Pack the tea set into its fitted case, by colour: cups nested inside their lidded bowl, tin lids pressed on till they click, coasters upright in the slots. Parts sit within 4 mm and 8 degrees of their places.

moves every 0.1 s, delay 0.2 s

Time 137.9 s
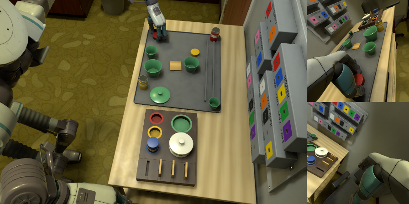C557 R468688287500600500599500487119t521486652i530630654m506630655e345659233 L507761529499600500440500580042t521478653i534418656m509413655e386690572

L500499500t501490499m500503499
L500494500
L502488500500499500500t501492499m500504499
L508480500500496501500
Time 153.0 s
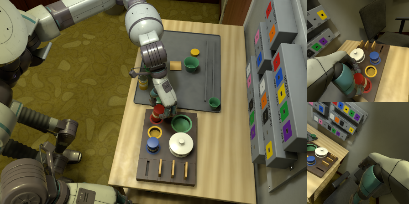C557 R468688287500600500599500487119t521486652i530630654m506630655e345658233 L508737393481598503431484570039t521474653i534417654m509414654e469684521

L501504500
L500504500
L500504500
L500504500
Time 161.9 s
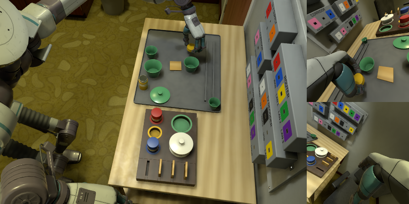C557 R468688287500600500599500487119t521486652i530630654m506630655e345659233 L551746491497600501435497576039t522474653i534416654m509413655e433691555

L459494464501509505500e498495501
L459497463501509505500e498495501
L458498463501509505500e500497500
L458500464501509505500e503499498
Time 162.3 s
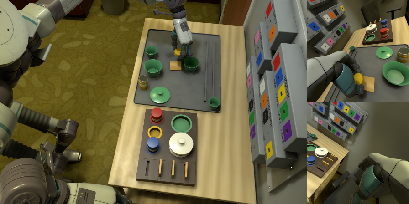C557 R468688288500600500599500487119t521486652i530630654m506630655e345659233 L531739474491599506447491585039t522474653i534416654m508413654e431689556

L459500464501509505500e505500497
L459500463501509505500e508499495
L459500463501509505500e509499495
L460500465501508504500e510497493
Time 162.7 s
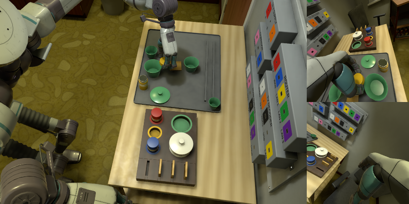C557 R468688287500600500599500487119t521486652i530630654m506630655e345659233 L513738459487599510460486591039t522474653i534416654m508413654e432688556

L464502469501507504500
L475503477500506503500
L485507486500504503500
L494504494
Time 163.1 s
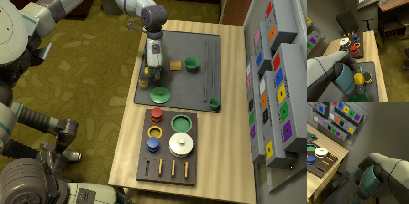C557 R468687287500600500599500487119t521486652i530630654m506630655e344658233 L496738444483598514472482594039t522474653i534416654m508413654e435687554

L498502499
hold
hold
L500502501
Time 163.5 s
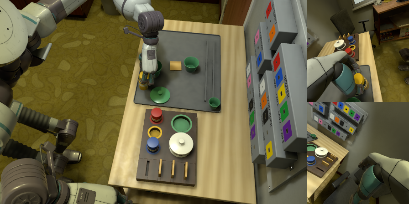C557 R468688287500600500599500487119t521486652i530630654m506630655e345658233 L491740441481597515476481595039t522474653i534416654m508413654e437688552

L499504502
L499505502
L500505501
L500504500
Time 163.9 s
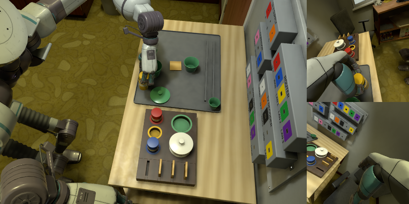C557 R468688287500600501599500487119t521486652i530630654m506630655e345658233 L491741441481597515476481595039t522474653i534416654m508413654e437688553

L499504500
L499503501
L498502502
L498502502499500499500
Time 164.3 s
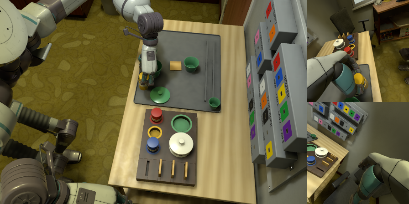C557 R468688287500600500599500487119t521486652i530630654m506630655e345658233 L491743441481597515476481595039t522474653i534416654m508413654e436689553

L498502501498500498500
L497502501497500496500
L497503502495500494500
L498503503494500492500
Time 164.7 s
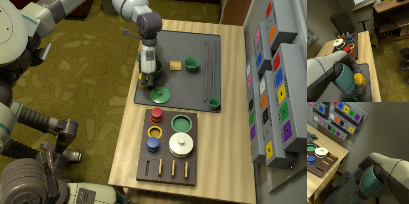C557 R468688287500600501599500487119t521486652i530630654m506630655e345658233 L490744442482597514476482595039t522474653i534416654m508413654e434690554

L497503502493500492500
L497503502493500492500
L498503502494500493500
L499502501496500496500
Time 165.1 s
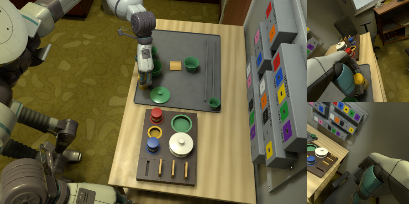C557 R468688287500600501599500487119t521486652i530630654m506630655e345659233 L490745442491599506474492596039t522474653i534416654m508413654e427691559

hold
hold
L500500500
Lt499493499i500503500m500504499
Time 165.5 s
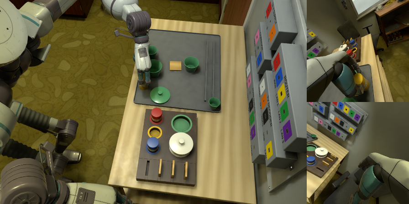C557 R468688288500600501599500487119t521486652i530630654m506630655e344658233 L489746443500600499474501597039t522474653i534416654m508413654e421692562

Lt500498500i500501500m500502500
Lt500501500i500499500m500499500
hold
Lt500501500i500499500m500499500
Li500499500m500499500
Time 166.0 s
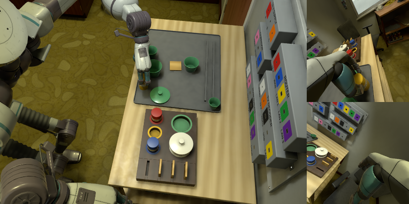C557 R468688288500600500599500487119t521486652i530630654m506630655e345658233 L489746443499600499474501597040t521475653i534416654m508412655e421692562

Lt500503500i500497500m500497500
Lt500507500i500491500m500493500
Lt500509500i500487500m500490500
Li500489500m500491500
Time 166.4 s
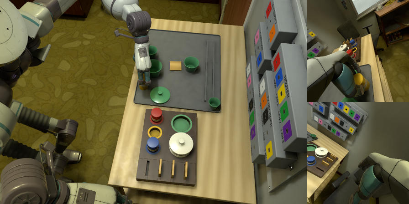C557 R468688287500600500599500487119t521486652i530630654m506630655e345658233 L489746443499600499474501597045t521477653i534413654m508410655e421692562

Lt500503500
hold
Li500499500
hold
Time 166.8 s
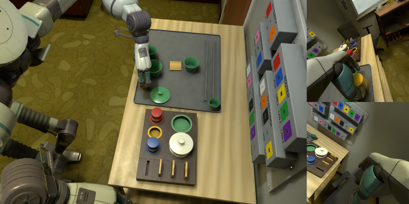C557 R468688287500600500599500487119t521486652i530630654m506630655e345658233 L489746443499600499474501597063t521485653i534401654m509400655e421692562

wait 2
L500495500501500499500
L500490500
L499489503
L498491507
L496494515
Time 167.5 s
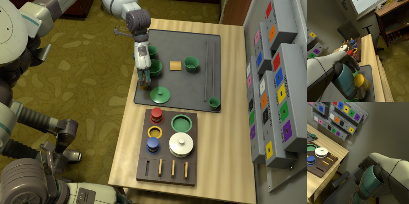C557 R468688287500600500599500487119t521486652i530630654m506630655e345658233 L489743443500600500474500597064t521485653i534400654m509399655e421692562

L495498521
L495502520
L496504515
L498505508
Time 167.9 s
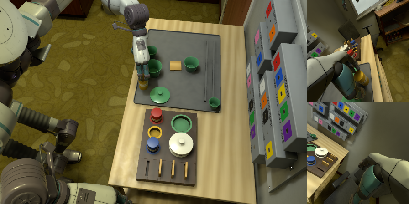C557 R468688287500600501599500487119t521486652i530630654m506630655e345659233 L487741450500600500474500597064t521485653i534400654m509399655e416691564

L500506503
L500507500
L500510500m501500500
L500514500
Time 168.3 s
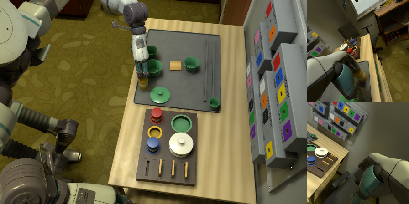C557 R468688287500600501599500487119t521486652i530630654m506630655e344658233 L487743453501600499474501597064t521485653i534401654m509400654e411691566

L501516501i500498501m501499501
L501516501
L500515501
L500510501i499497501
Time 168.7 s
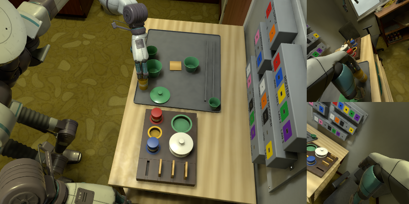C557 R467688287500600501599500487119t521486652i530630654m506630655e345658233 L487743452502600497474504597063t521485653i534402654m509401653e410691566

L500505501i499496501m500497502
L500500501
L501495499i499496501m501498502
L502494492e513496495
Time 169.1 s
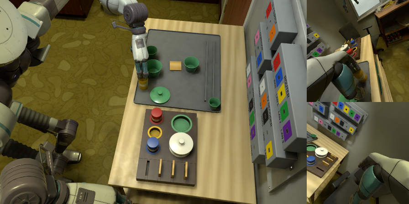C557 R468688288500600500599500487119t521486652i530630654m506630655e345658233 L487743453501600497474503597064t521485653i534400655m509400654e410692566

L504495485i500501500m500501500e518496493
L506498480m499501499e522498491
L506501479i501503499e523499489
L505501483
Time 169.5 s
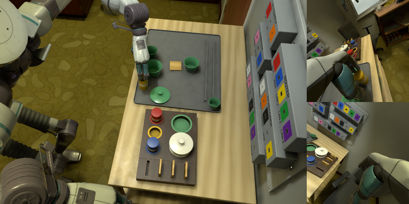C557 R468688287500600500599500487119t521486652i530630654m506630655e344658233 L488741449500600500474500597066t521485653i533398655m510399656e415691565

L502501490
L500501496
L500500499
hold
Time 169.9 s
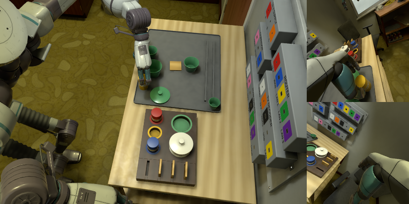C557 R468688287500600500599500487119t521486652i530630654m506630655e345658233 L489742442500600500474500597064t521485653i534400655m509399655e422690561

hold
L500507501t500498500i500502500m500502500
L500513502t500495500i500505500m500506500
L500514502
L500511500t500496500i500505500m500506500
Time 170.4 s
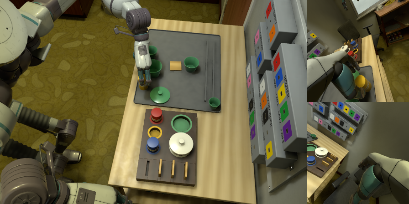C557 R468688287500600500599500487119t521486652i530630654m506630655e344658233 L489743442500600500474500597064t521484653i534401655m509399655e422691561

Lt500496500i500505500m500506500
Lt500496500i500505500m500506500
L500500500t500496500i500505500m500506500
Lt500496500i500505500m500506500
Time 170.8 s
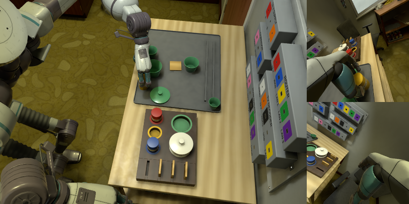C557 R468688288500600500599500487119t521486652i530630654m506630655e344658233 L490747443500600500474500597052t521479653i534407655m509407655e422692561

Lt500496500i500505500m500506500
Lt500501500i500505500m500501500
Li500505500
Li500505500
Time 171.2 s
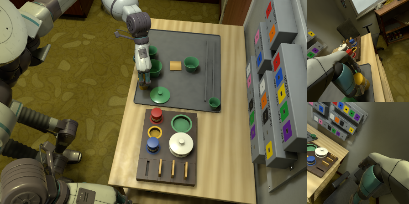C557 R468688287500600500599500487119t521486652i530630654m506630655e344658233 L490747443500600500474500597042t522476653i534413655m509413655e422692561

Li500502500
Lt500494500m500503499
Lt501490499i499501499m500505498
Lt500492499m500504499
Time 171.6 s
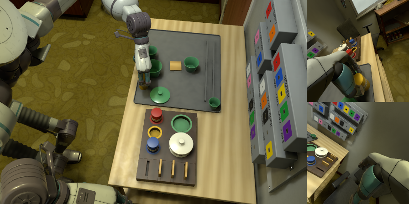C557 R468688287500600500599500487119t521486652i530630654m506630655e344658233 L490747443500600500474500597042t521478653i534417655m509413655e422692561

L500499500t500492499i499503499m500504499
L500494500t500492499i500504499
L500487500m500505498
L501477498501499501500
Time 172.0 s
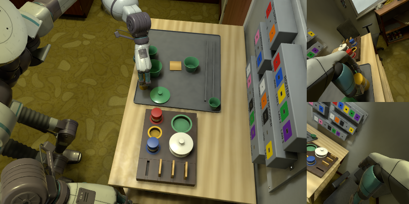C557 R468688287500600500599500487119t521486652i530630654m506630655e344658233 L490747443500600500474500597040t522475653i534417654m509414655e422692561

L502468496501497501500
L503461490501494502500t500490498i499504499e513487493
L505456483501491503500t501489498m500505499e519485491
L507459473501489503500t501488498i499505499m500506498e529482483
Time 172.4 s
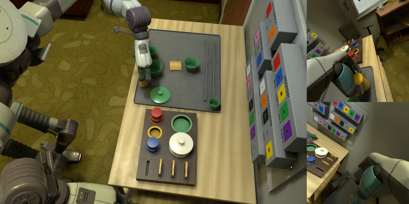C557 R468688288500600500599500487119t521486652i530630654m506630655e344658233 L490738442499600501472499596039t522475653i534417654m509414654e423690561

L509466465502489503500
L512474459501490503500
L513482455501490502500
L513489452501489502500e542486465
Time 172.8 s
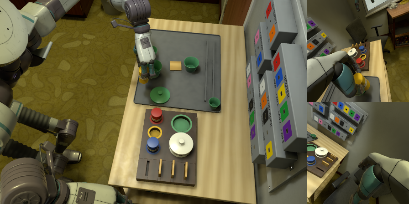C557 R468687288500600500599500487119t521486652i530630654m506630655e344658233 L492720431495600502458496591038t522475653i534417654m509414654e435683554

L513495451501489502500e540484462
L513500451501490502500e538486460
L513503451501490502500e536490459
L513508451501489502500e534492457
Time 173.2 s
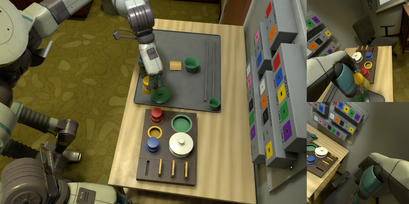C557 R468688288499600500599501487119t521486652i530630654m506630655e345658234 L498715410490599503444492582038t522475653i534417654m509414654e453676538

L513513452501489502500e531495457
L512521457501490502500e527500460
L510529463500490502500e522505465
L507535474500491502500e516510474
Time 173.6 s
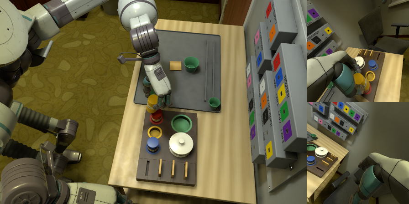C557 R468688287500600500599501487119t521486652i530630654m506630655e345658234 L503718389485599503432488572038t522475653i534417654m509414654e468672518

L505535485500492501500e510513485
L502531495e505514493
L500522499500499500500e502511499
L500511501
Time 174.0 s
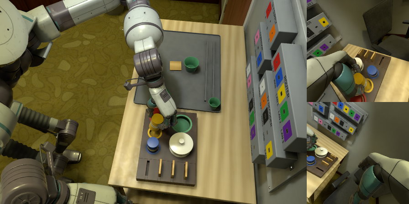C557 R468688287500600500599500487119t521486652i530630654m506630655e345658233 L506731376481598501423484562038t522475653i534417654m509414654e476676506

hold
L500499500
hold
hold
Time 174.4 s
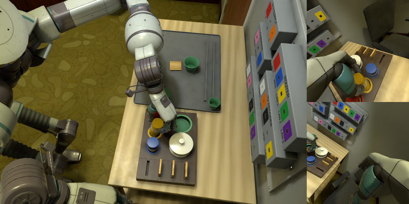C557 R468688288500600500599500487119t521486652i530630654m506630655e345659233 L507737376481598501422484561038t522475653i534417654m509414654e477679506

hold
L500502500499500499500
L499503500
L499504500
L500504500
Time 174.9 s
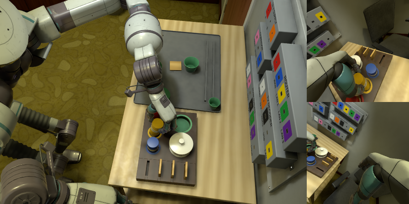C557 R468688287500600500599500487119t521486652i530630654m506630655e345659233 L506738376482598500422486561038t522475653i534417654m509414654e476679506

L500505500
L500504500
L501503500
L502503500500500499500
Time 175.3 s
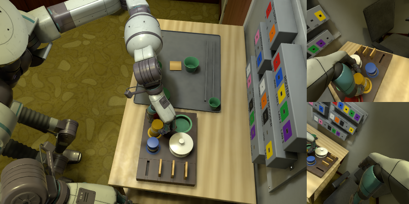C557 R468688287500600500599500487119t521486652i530630654m506630655e345659233 L506740376482598500422486561038t522475653i534417654m509414654e476680506

L501503500500500498500
L498503500500500497500
L496503500500500495500
L494504500499500493500
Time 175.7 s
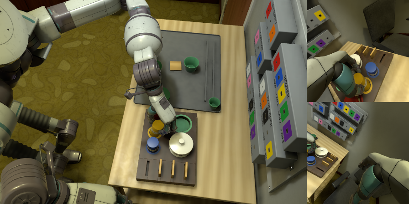C557 R468688287500600500599500487119t521486652i530630654m506630655e345659233 L507741376484599500422487561038t522475653i534417654m509414654e477681506

L493505501499500492500
L493506501500500492500e498498504
L494506500500500493500
L494505500500500494500
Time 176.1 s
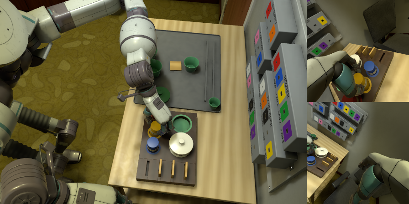C557 R468688287500600501599500487119t521486652i530630654m506630655e345659233 L505743376493600500421495561038t522475653i534417654m509414654e476682508

L496505500
L499503500
L500502500500500500500
hold
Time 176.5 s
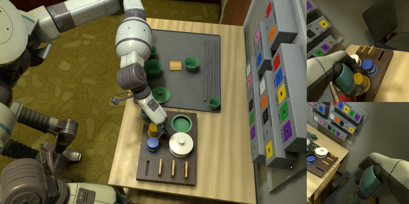C557 R468688287500600500599500487119t521486652i530630654m506630655e345659233 L503745376501600500421501561038t522475653i534417654m509414654e476682508

hold
Lt500491498i500503499m500504499
Lt500497500i500501500m500502500
Lt500501500i500499500m500499500
hold
Lt500501500i500499500m500499500
Li500499500m500499500
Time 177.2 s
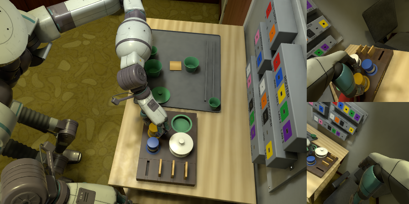C557 R468688287500600500599500487119t521486652i530630654m506630655e345658233 L503746376501600500421501561040t522475653i534417654m509414655e476683508

Lt500503500i500497500m500497500
Lt500507500i500491500m500492500
Lt500506500i500489500m500492500
Lt500503500
Lt500499500
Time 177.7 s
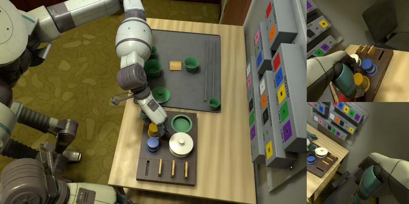C557 R468688287500600500599500487119t521486652i530630654m506630655e345658233 L503745376501600500421501561048t521479653i534412654m509409655e476683508

Lt500498500
L500499500
L500496500
L500493500
L500495500
